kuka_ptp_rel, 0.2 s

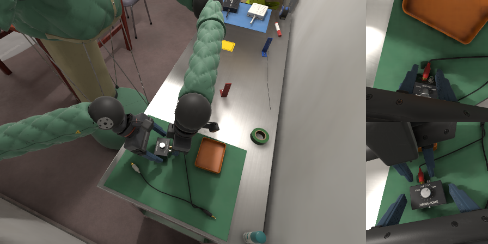R joints -9 62 0 131 47 -63 24, 620 -425 29, 62 17 -77, 26 -97 0, 86. L joints 75 -12 -87 69 -96 89 -84, 668 -405 27, -17 -5 -98, 27 -96 0, 36. Torso joints 652. Camera 763 -653 585, -17 52 -84, 93 37 5

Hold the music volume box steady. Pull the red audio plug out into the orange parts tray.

R: PTP_REL {A1 0.35, A2 -0.42, A3 -0.79, A4 -0.58, A5 -0.50, A6 0.35, A7 -0.26}
L: PTP_REL {A1 -0.33, A2 -0.14, A3 -0.31, A4 -0.46, A5 -0.11, A6 -0.26, A7 -0.28}
